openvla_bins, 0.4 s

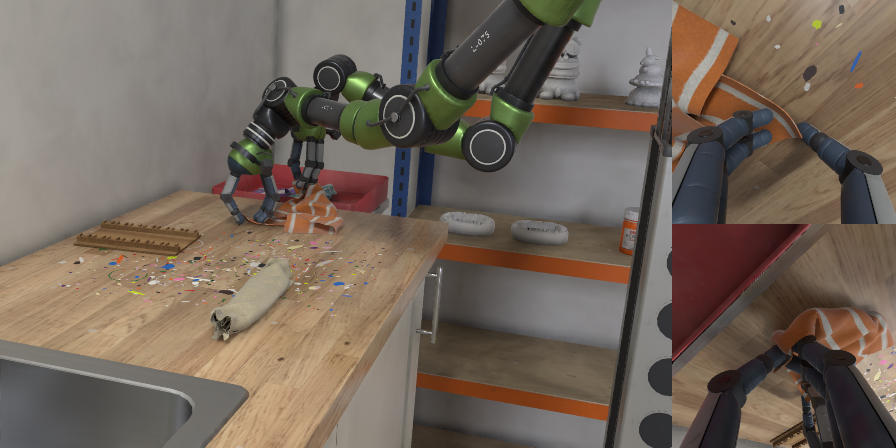R -72 -90 1653, -12 99 3, 63 10 -77, 0, tips 0 -6 147, 12 5 148, -12 6 147. L -170 -16 1534, -5 96 27, -91 7 -41, 22, tips 0 20 145, 12 -19 146, -12 -19 146. Base. Camera 1330, 5 -96 -27

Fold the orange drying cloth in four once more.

128 128 128 128 128 128 0 128 128 128 128 128 128 128 128 128 130 128 129 128 128 128 21 128 124 128 128 132 128 128 132 128 128 128 128
